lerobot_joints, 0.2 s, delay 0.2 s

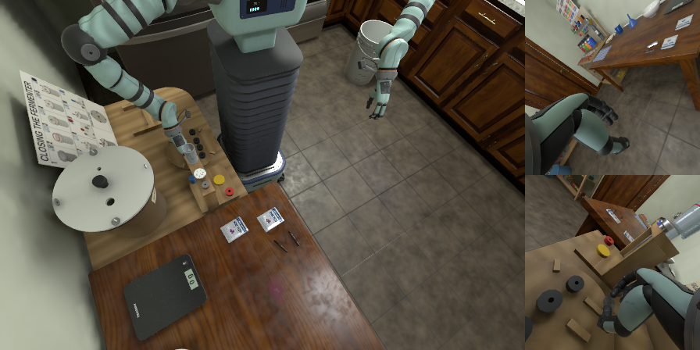R joints 38 77 -115 109 -28 -48 147, 240 -385 11, 0 -1 -100, 99 11 0, 9, tips 15 23 91, 15 53 92, 5 37 57. L joints 62 86 -87 125 49 -45 78, 411 288 223, 0 0 -100, -97 26 0, 32, tips 13 -17 104, 17 -61 105, 3 -62 105. Torso joints 356. Base. Camera 788 -346 868, -38 23 -90, 38 92 7
{"right_j1.pos": 38.2, "right_j2.pos": 77.1, "right_j3.pos": -114.6, "right_j4.pos": 109.0, "right_j5.pos": -28.4, "right_j6.pos": -48.5, "right_j7.pos": 147.2, "right_grip.pos": 11, "right_thumb_x.pos": 14.7, "right_thumb_y.pos": 23.1, "right_thumb_z.pos": 91.1, "right_index_x.pos": 15.1, "right_index_y.pos": 52.7, "right_index_z.pos": 92.4, "right_middle_x.pos": 5.2, "right_middle_y.pos": 36.7, "right_middle_z.pos": 57.3, "left_j1.pos": 62.0, "left_j2.pos": 86.3, "left_j3.pos": -87.4, "left_j4.pos": 125.2, "left_j5.pos": 49.1, "left_j6.pos": -44.5, "left_j7.pos": 78.1, "left_grip.pos": 40, "left_thumb_x.pos": 12.5, "left_thumb_y.pos": -16.7, "left_thumb_z.pos": 104.4, "left_index_x.pos": 17.5, "left_index_y.pos": -61.4, "left_index_z.pos": 105.1, "left_middle_x.pos": 3.3, "left_middle_y.pos": -62.1, "left_middle_z.pos": 105.4, "t1.pos": 356.0, "forward.pos": 0.0, "left.pos": 0.0, "turn_left.pos": 0.0}

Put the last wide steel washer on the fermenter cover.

{"right_j1.pos": 42.8, "right_j2.pos": 93.8, "right_j3.pos": -112.4, "right_j4.pos": 125.2, "right_j5.pos": -15.0, "right_j6.pos": -49.5, "right_j7.pos": 142.0, "right_grip.pos": 0, "right_thumb_x.pos": 14.5, "right_thumb_y.pos": 25.8, "right_thumb_z.pos": 89.7, "right_index_x.pos": 15.3, "right_index_y.pos": 49.2, "right_index_z.pos": 90.6, "right_middle_x.pos": 5.2, "right_middle_y.pos": 36.7, "right_middle_z.pos": 56.9, "left_j1.pos": 62.0, "left_j2.pos": 86.3, "left_j3.pos": -87.4, "left_j4.pos": 125.1, "left_j5.pos": 49.1, "left_j6.pos": -44.5, "left_j7.pos": 78.1, "left_grip.pos": 41, "left_thumb_x.pos": 12.5, "left_thumb_y.pos": -16.4, "left_thumb_z.pos": 103.7, "left_index_x.pos": 17.4, "left_index_y.pos": -61.3, "left_index_z.pos": 105.0, "left_middle_x.pos": 3.3, "left_middle_y.pos": -62.3, "left_middle_z.pos": 105.4, "t1.pos": 356.0, "forward.pos": -0.1, "left.pos": 0.0, "turn_left.pos": 0.0}
